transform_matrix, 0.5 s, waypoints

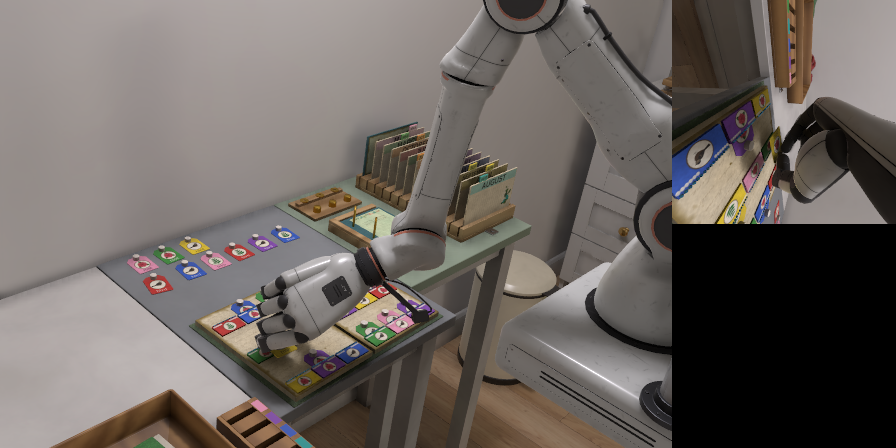R 521 314 46, 73 19 -66, -24 97 1, 0, tips 24 53 155, 26 79 157, 9 64 89, -14 61 79, -31 59 72. Base. Camera -253 1001 825, 60 -64 -48, -69 -72 9
matrix: -0.641 -0.241 0.729 0.521 -0.149 0.971 0.190 0.314 -0.753 0.013 -0.658 0.046; gripper: 0.000; thumb: 0.024 0.053 0.155; index: 0.026 0.079 0.157; middle: 0.009 0.064 0.089; ring: -0.014 0.061 0.079; little: -0.031 0.059 0.072
base: 0.000 0.000 0.000

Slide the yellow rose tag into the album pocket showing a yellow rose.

matrix: -0.641 -0.245 0.727 0.493 -0.150 0.969 0.195 0.326 -0.752 0.016 -0.658 0.029; thumb: 0.025 0.062 0.150; index: 0.028 0.070 0.153
